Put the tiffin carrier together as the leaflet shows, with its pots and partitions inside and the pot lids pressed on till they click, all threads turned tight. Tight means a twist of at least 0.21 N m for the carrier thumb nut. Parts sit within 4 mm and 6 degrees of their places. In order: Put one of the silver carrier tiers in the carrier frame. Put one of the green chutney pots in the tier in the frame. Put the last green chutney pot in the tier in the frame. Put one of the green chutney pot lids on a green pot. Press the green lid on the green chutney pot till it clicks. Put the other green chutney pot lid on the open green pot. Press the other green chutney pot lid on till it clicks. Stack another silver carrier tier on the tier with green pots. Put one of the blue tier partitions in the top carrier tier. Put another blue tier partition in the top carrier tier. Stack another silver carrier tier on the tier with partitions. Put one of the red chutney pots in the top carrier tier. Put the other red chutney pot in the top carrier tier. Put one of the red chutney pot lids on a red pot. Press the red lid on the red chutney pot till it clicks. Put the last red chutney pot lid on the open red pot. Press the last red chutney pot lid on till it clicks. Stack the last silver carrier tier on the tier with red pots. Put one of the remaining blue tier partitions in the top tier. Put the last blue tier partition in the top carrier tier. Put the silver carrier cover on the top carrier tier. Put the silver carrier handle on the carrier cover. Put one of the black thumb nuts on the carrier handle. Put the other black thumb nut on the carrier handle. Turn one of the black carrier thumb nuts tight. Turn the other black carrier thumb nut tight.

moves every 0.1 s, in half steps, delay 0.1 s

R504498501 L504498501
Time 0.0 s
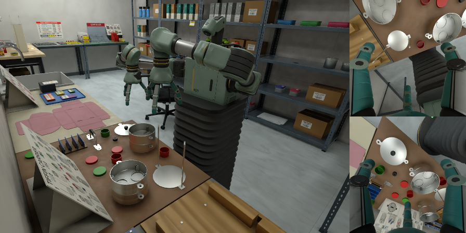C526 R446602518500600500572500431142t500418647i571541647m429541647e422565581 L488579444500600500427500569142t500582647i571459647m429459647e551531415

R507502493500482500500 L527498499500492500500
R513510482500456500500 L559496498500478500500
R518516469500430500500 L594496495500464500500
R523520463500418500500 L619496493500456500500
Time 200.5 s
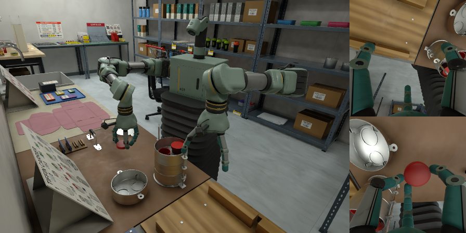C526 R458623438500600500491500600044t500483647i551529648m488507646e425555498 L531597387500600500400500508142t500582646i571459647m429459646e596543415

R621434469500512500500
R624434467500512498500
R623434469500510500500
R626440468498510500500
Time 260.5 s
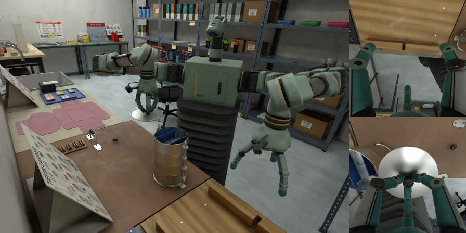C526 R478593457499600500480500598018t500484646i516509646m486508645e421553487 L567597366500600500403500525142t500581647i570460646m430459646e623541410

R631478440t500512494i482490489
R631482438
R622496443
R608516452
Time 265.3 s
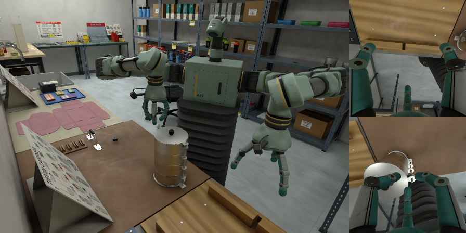C526 R478596444500600499506501600035t500474646i522513646m478513646e423555484 L567596367500600500403500525142t500581647i570460646m430459646e623541410

R386536571502532500500
R386536571502532500500
R386536571500532500500
R386536571500532500500
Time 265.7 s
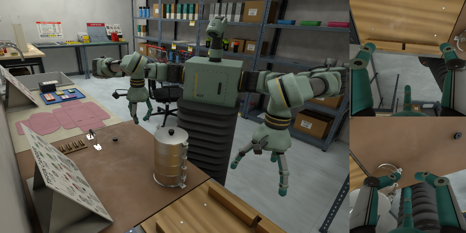C526 R459603455500600500523501597035t500474646i522513646m478513646e413560506 L567596367500600500403500525142t500581647i570460646m430459646e623541410

R386536571500532500500
R386536571500532502500
R388536571500532502500
R388536571500532502500
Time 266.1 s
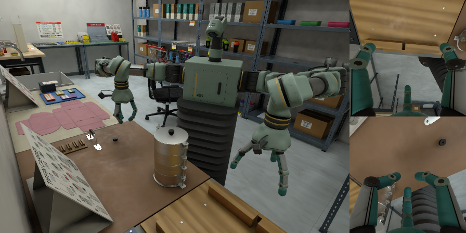C526 R440609466500600499541501591035t500474646i522513646m478513646e409564528 L567596367500600500403500525142t500581647i570460646m430459646e623541410

R388536571502532500500
R386536571502532500500
R386536571500532500500
R386536569500532502500
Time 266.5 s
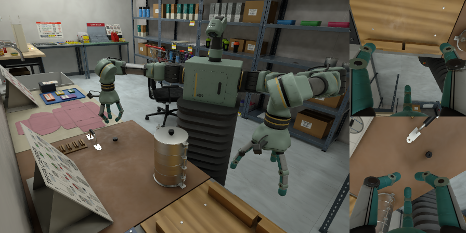C526 R421616478500600500557500582035t500474646i522513646m478513646e410566547 L567596367500600500403500525142t500581647i570460646m430459646e623541410

R388536569500532502500
R390540570500532502500
R392546568500532500500
R408556559500530500500
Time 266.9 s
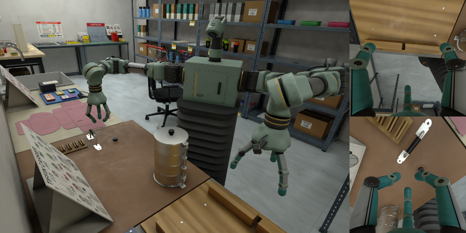C526 R403623489500600500571500571035t500474646i522513646m478513646e413567559 L567596367500600500403500525142t500581647i570460646m430459646e623541410

R427562546500526500500
R456548529502518502500
hold
hold
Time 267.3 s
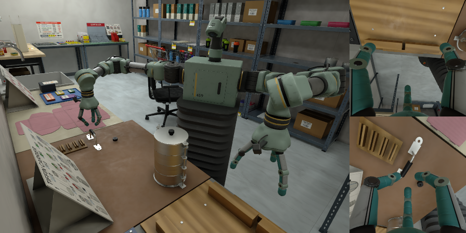C526 R393631495501600500578499562035t500474646i522513646m478513646e414567562 L567596367500600500403500525142t500581647i570460646m430459646e623541410

hold
hold
hold
hold
hold
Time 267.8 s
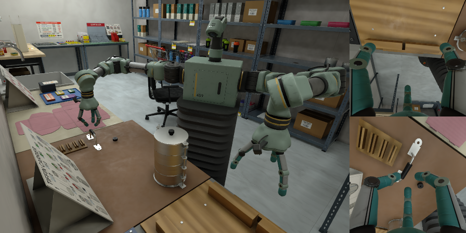C526 R393631495500600500579500562035t500474646i522513646m478513646e414567562 L567596367500600500403500525142t500581647i570460646m430459646e623541410

R504496499
R506496499
hold
hold
hold
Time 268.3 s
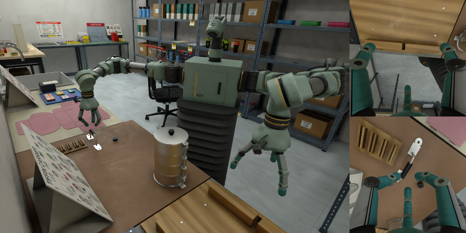C526 R393631494500600500579500562035t500474646i522513646m478513646e414567562 L567596367500600500403500525142t500581647i570460646m430459646e623541410

R502524502
R500552500498498500500
R500568500
R502564500
R502540500
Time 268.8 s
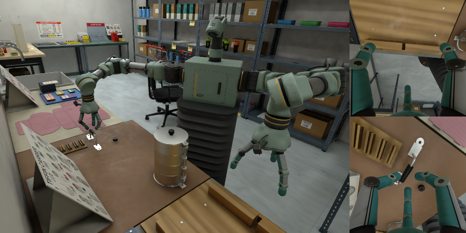C526 R393639494500600500578500562035t500474646i522513646m478513646e413568561 L567596367500600500403500525142t500581647i570460646m430459646e623541410

hold
hold
hold
hold
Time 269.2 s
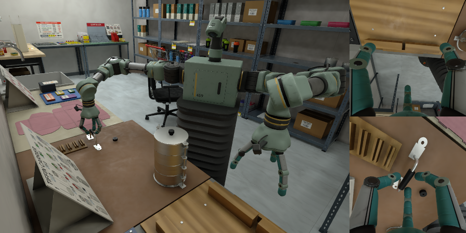C526 R393643494500600500578500562035t500474646i522513646m478513646e413568561 L567596367500600500403500525142t500581647i570460646m430459646e623541410

Rt500503500i497498500m502499500
Rt500511500i490494500m509495500
Rt500511500
Rt500512500i490494500m509494500
Rt500501499i498499499m500499499
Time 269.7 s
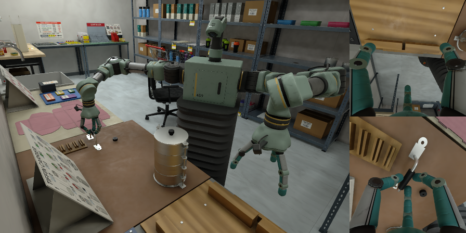C526 R393643494500600500578500562021t500482647i516510647m484510647e413568561 L567596367500600500403500525142t500581647i570460646m430459646e623541410

Rt500504497i496496496m503497497
Rt500507495i492494494m507494495
Ri492494494m508494495
R504494501t500510496i492493496m508494496
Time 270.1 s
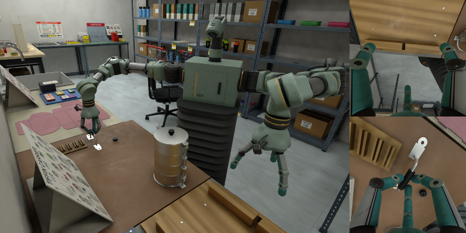C526 R393643494500600500578500562016t500482646i511509645m487509645e413568561 L567596367500600500403500525142t500581647i570460646m430459646e623541410

R506474499t500509496i494494497
R514450492
R535422474
R559410452500498500500
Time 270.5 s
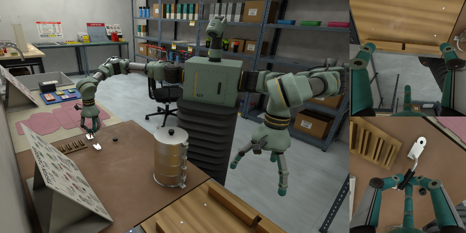C526 R394639494500600500578500562011t500482646i507508644m491508643e413568561 L567596367500600500403500525142t500581647i570460646m430459646e623541410

R581410431
R594420419
R601428412
R603434411e481494399 Le494500499
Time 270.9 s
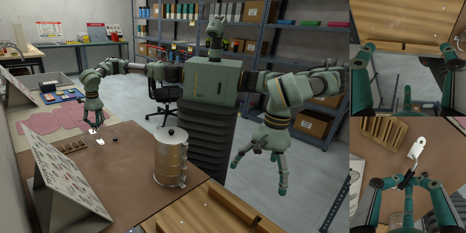C526 R406626483500600500578500563011t500482646i507508644m492508643e411568552 L567596367500600500403500525142t500581647i570460646m430459646e623541410

R605434411500498500500
R605436411
R607436411
R607438411500498500500
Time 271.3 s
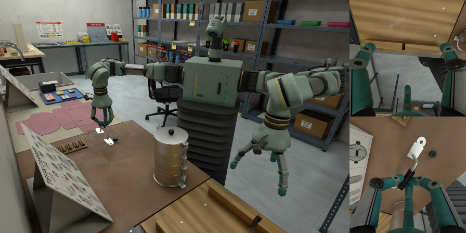C526 R422616468500600500577500564011t500482646i507508644m492508643e409566534 L567596367500600500403500525142t500581647i570460646m430459646e623541410

R607436411
R605436411
R605436411500498498500
R605436411
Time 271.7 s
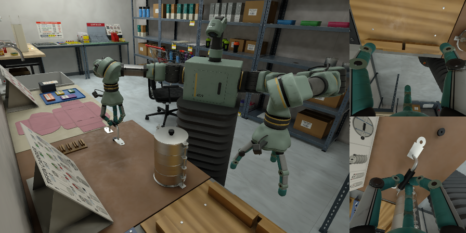C526 R439606453500600500577500564011t500482646i507508644m492508643e411561513 L567596366500600500403500525142t500581647i570460646m430459646e623541410

R607438411
R607436411500498500500
R605438411
R605436411
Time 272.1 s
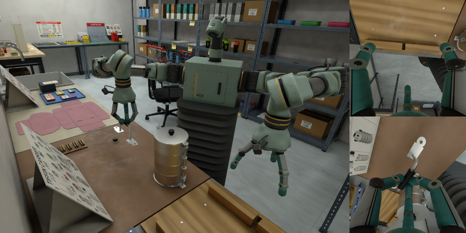C526 R456596438500600500576500565011t500482646i507508644m492508643e419555491 L567596366500600500403500525142t500581647i570460646m430459646e623541410

R605438411
R605438413498498500500
R598442418
R586448428
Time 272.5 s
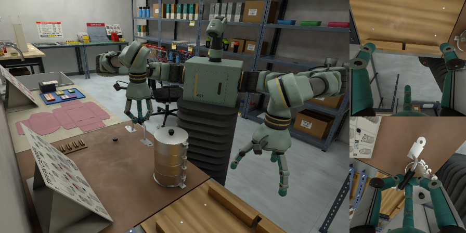C526 R473586423500600501576500565011t500482646i507508644m492508643e432547474 L567597366500600500403500525142t500581647i570460646m430459646e623541410

R559462452
hold
hold
hold
